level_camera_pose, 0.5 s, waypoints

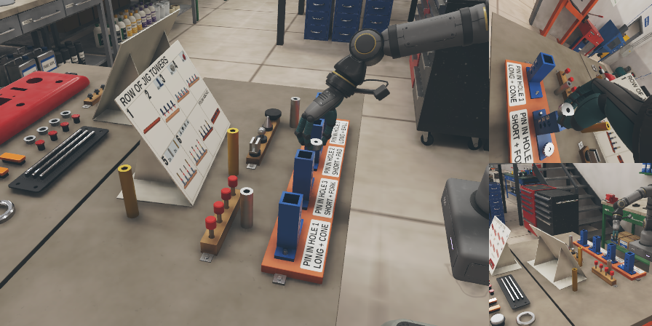R 151 462 795, 0 100 0, -92 0 -38, 22, tips 12 21 104, 17 56 106, 3 55 105. Base. Camera 1521, 0 54 84, 100 0 0
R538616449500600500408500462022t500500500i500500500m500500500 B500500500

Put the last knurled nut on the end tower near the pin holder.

R528636431500600500411500454007t503516495i500489497m501495498
